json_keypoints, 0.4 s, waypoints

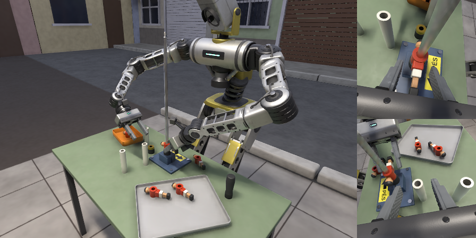R 439 -126 763, -1 82 -58, 100 1 0, 54. L 359 -8 714, 0 -70 -71, -100 -1 0, 51. Base. Camera 913 600 1224, -64 -65 -41, -71 70 1
{"right": {"points": [440.5, -223.7, 832.2, 401.7, -126.0, 763.3, 476.1, -125.1, 762.9]}, "left": {"points": [358.6, 76.3, 798.7, 323.6, -8.5, 713.7, 394.1, -8.0, 713.4]}, "base": [0.0, 0.0, 0.000]}

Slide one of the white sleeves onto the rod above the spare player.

{"right": {"points": [440.0, -223.5, 832.3, 401.3, -125.9, 763.3, 475.8, -125.0, 763.0]}, "left": {"points": [352.5, 150.2, 800.8, 314.7, 66.8, 715.6, 385.2, 64.8, 715.4]}, "base": [0.0, 0.1, 0.000]}
